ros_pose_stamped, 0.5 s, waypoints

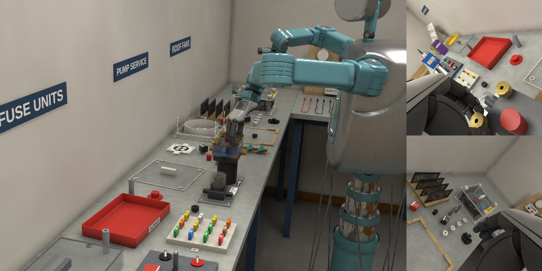R 427 -361 270, 0 0 -100, 26 -97 0, 96, tips 15 -12 123, 24 105 124, 6 106 125. L 452 242 179, 0 -1 -100, -27 -96 1, 17, tips 16 -31 124, 24 -63 125, 7 -62 125. Base. Camera 166 1733 699, 25 -92 -32, -96 -27 4
right_pose: {position: {x: 0.4272, y: -0.3607, z: 0.2700}, orientation: {x: 0.991, y: 0.132, z: -0.002, w: 0.000}}
right_gripper: {position: 0.0960}
right_thumb: {thumb_x: 0.0151, thumb_y: -0.0120, thumb_z: 0.1231}
right_index: {index_x: 0.0240, index_y: 0.1054, index_z: 0.1243}
right_middle: {middle_x: 0.0062, middle_y: 0.1063, middle_z: 0.1253}
left_pose: {position: {x: 0.4517, y: 0.2418, z: 0.1793}, orientation: {x: 0.991, y: -0.137, z: 0.001, w: 0.004}}
left_gripper: {position: 0.0168}
left_thumb: {thumb_x: 0.0156, thumb_y: -0.0307, thumb_z: 0.1236}
left_index: {index_x: 0.0238, index_y: -0.0626, index_z: 0.1247}
left_middle: {middle_x: 0.0067, middle_y: -0.0623, middle_z: 0.1252}
base: {forward: 0.0000, left: 0.0000, turn_left: 0.000}

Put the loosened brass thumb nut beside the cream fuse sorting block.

right_pose: {position: {x: 0.4277, y: -0.3612, z: 0.2702}, orientation: {x: 0.990, y: 0.138, z: -0.002, w: 0.000}}
right_index: {index_x: 0.0232, index_y: 0.1055, index_z: 0.1243}
right_middle: {middle_x: 0.0061, middle_y: 0.1063, middle_z: 0.1253}
left_pose: {position: {x: 0.4516, y: 0.2417, z: 0.1839}, orientation: {x: 0.999, y: -0.053, z: -0.001, w: -0.001}}
left_gripper: {position: 0.0026}
left_thumb: {thumb_x: 0.0157, thumb_y: -0.0386, thumb_z: 0.1216}
left_index: {index_x: 0.0228, index_y: -0.0586, index_z: 0.1238}
left_middle: {middle_x: 0.0063, middle_y: -0.0554, middle_z: 0.1227}
base: {forward: 0.0001, left: -0.0001, turn_left: 0.000}
